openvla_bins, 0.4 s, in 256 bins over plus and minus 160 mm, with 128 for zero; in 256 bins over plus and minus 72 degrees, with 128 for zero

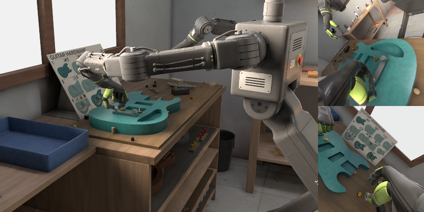R 93 -177 1653, -2 96 28, -96 -10 27, 27, tips 15 26 124, 24 68 125, 6 68 125, -10 40 66, -21 39 60. L -170 14 1402, -1 95 30, -80 17 -57, 6, tips 17 -32 106, 19 -61 108, 6 -45 62, -10 -43 56, -22 -42 51. Base. Camera 496, 1 -96 -29

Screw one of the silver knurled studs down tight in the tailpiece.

128 128 128 128 128 128 73 128 128 128 128 128 128 128 128 128 128 128 128 128 128 128 130 127 129 127 170 141 0 128 128 128 128 129 127 128 128 128 128 128 128 128 128 128 128 128 128
